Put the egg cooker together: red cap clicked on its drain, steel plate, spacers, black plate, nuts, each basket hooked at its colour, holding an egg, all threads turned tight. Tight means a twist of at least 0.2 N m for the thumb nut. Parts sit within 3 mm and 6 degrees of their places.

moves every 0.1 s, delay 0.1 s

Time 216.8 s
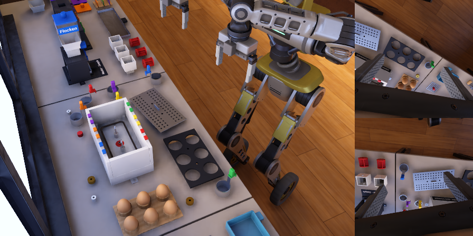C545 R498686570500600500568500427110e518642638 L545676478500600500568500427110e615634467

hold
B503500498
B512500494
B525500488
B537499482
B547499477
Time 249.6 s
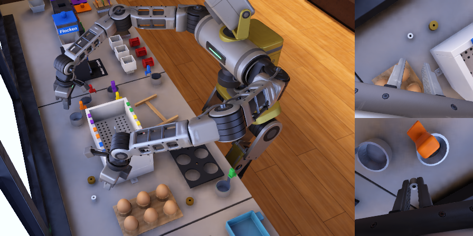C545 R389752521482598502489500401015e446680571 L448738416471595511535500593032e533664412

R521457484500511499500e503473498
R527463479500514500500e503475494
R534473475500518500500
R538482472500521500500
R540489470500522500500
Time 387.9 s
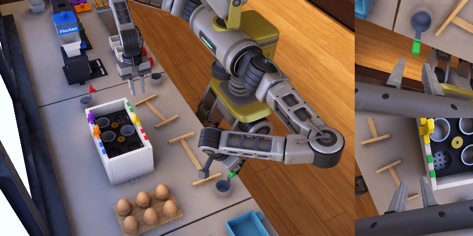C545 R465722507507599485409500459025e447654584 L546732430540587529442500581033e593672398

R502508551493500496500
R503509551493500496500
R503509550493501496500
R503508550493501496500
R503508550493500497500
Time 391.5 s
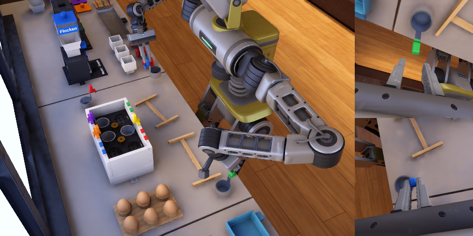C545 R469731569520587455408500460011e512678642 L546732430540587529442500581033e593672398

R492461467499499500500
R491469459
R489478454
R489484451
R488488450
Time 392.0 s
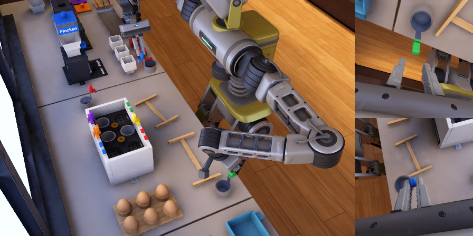C545 R465712550520587455409500459011e490672637 L546732430540587529442500581033e593672398

R488490449
R488490449e455478463
R488490449
R487490450
R487491450
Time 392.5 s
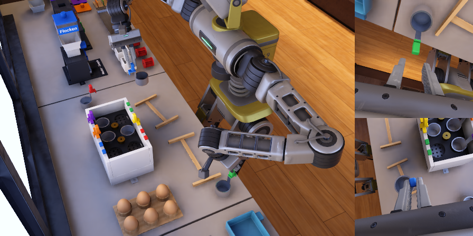C545 R458706522521587455409500459011e463661617 L546732430540587529442500581033e593672398

R487491449
R488490449
R488490450e483487451
R487490450e487488450
R487490449e490492450
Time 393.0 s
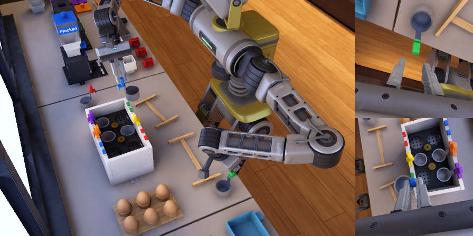C545 R452701495521587455409500459011e449654591 L546732430540587529442500581033e593673398

R487491450e494493450
R487491450e497496449
R487490450e500500448
R487491450e505499448
R487494452
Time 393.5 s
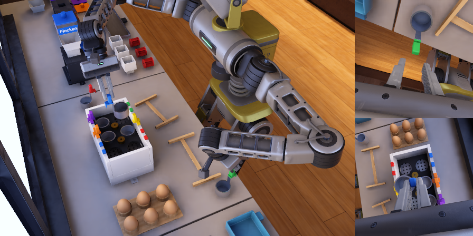C545 R445695467521587455409500459011e446651563 L546732430540587529442500581033e593672398

R489504460
R492518470
R493533483
R496544493
R498543498
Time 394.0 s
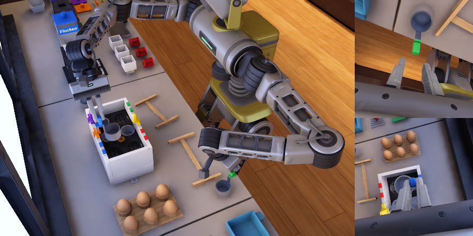C545 R441702447520587455409500459011e449656542 L546732430540587529442500581033e593673398

R500536500
R500525500
R499516501
R499507501
hold
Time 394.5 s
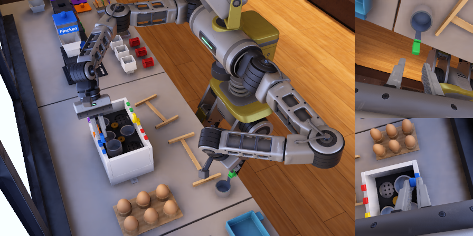C545 R440719447520587454409500459011e448665541 L546732430540587529442500581033e593673398

hold
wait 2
R500501500500499500500
R500502501500498500500
R500505501
R500507500
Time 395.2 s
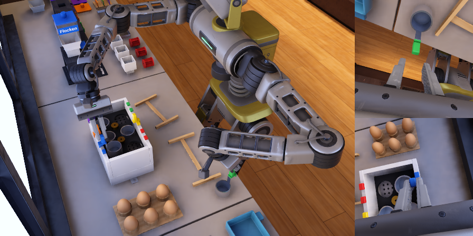C545 R440720447521587455410500457011e448665541 L546732430540587529442500581033e593673398

R500509500
R500510500
R500510500
R500508500
R500506500
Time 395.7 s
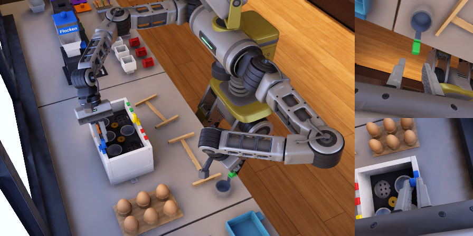C545 R440725447521587455410500457011e448668541 L546732430540587529442500581033e593673398

R500505500
R500503500
R500503500
hold
hold
R500500500
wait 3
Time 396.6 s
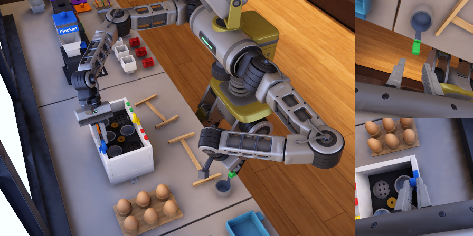C545 R440726447521587455410500457011e448669541 L546732430540587529442500581033e593673398

R500500500500500500511
hold
hold
hold
R500498500
R500492500
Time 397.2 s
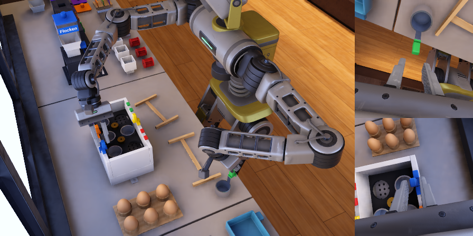C545 R440726447521587455410500457022e448669541 L546732430540587529442500581033e593673398

R500484501
R500476501
R499476506501500501500
R495486517503499501500
R490496530505499502500
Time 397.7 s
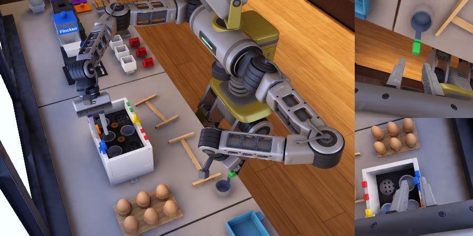C545 R440717449520587456410499457022e448664542 L546732430540587529442500581033e593673398

R486502542506498503500
R484504550507498504503
R484505553508498504500
R483505553509497504500
R483505552508497503500e499492532
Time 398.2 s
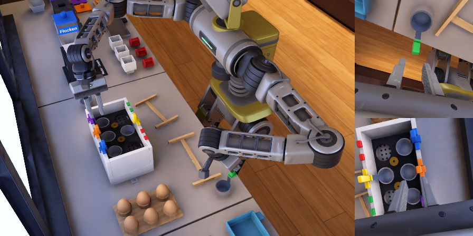C545 R432718474516593468411499454025e444660559 L546732430540587529442500581033e593673398

R483505552508498504500
R483505553508498504500
R483505553508498504500
R483505553508498504500
R483504553508498504503
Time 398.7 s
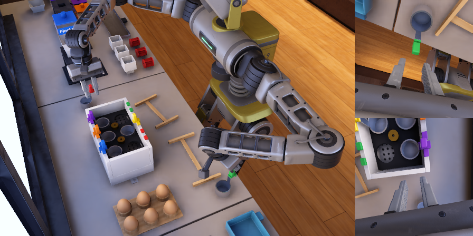C545 R423721503510598482413500450025e445657577 L546732430540587529442500581033e593673398

R483504553508498505500e507496529
R484505552508497505500e508496527
R484507549508498504500
R486512542507499503500
R490520529504499503500
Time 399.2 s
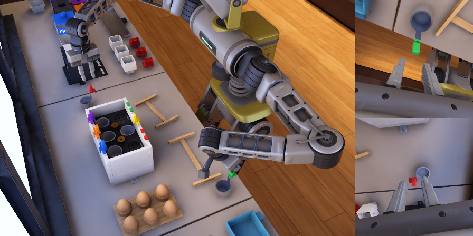C545 R414724531502600497415500447028e449657593 L546732430540587529442500581033e593673398

R495524517503499502500
R498520507
R499512502
R500505500
hold
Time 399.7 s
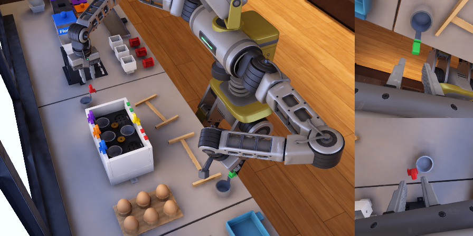C545 R412733538500600500416500446028e450660596 L546732430540587529442500581033e593673398

hold
R500506499
R500514499499500500500
R500522500
R499526500
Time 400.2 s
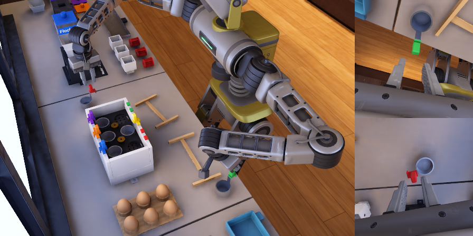C545 R412737537500600500416500446028e449662596 L546732430540587529442500581033e593673398

R500521500
R500513500
R500506500
hold
hold
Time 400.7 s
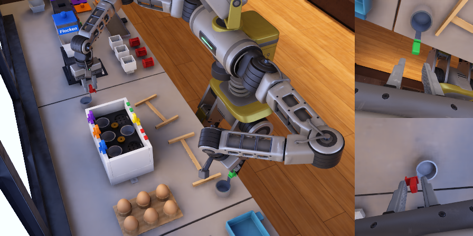C545 R412745538500600500416500446028e448666595 L546732430540587529442500581033e593673398

R500499500500500500472
hold
hold
hold
R500499500
R500493500e500493499
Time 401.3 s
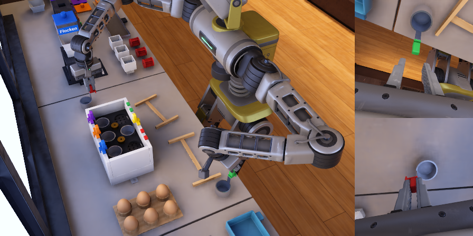C545 R411745538500600500416500446011e448666595 L546732430540587529442500581033e593673398

R500483500
R500468499
R502457498
R505451494
R509450489
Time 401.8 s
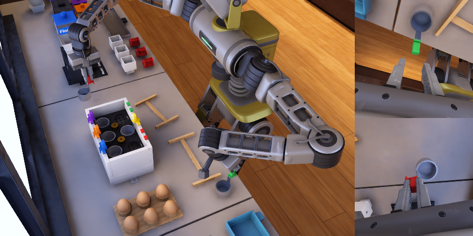C545 R412730537499600499416499446011e450660596 L546732430540587529442500581033e593673398

R514454481500501499500
R521461474500502499500
R526472467e498481481
R529481462500502500500
R531490459500502500500
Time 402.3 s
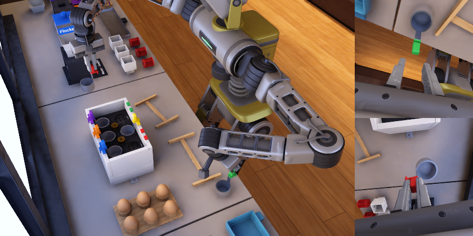C545 R423709523500600500415500448011e450650592 L546732430540587529442500581033e593672398

R532496459500502500500
R533499459500503500500
R533500458e499491464
R533500458499502500500e501491462
R533500458499503500500e502493461
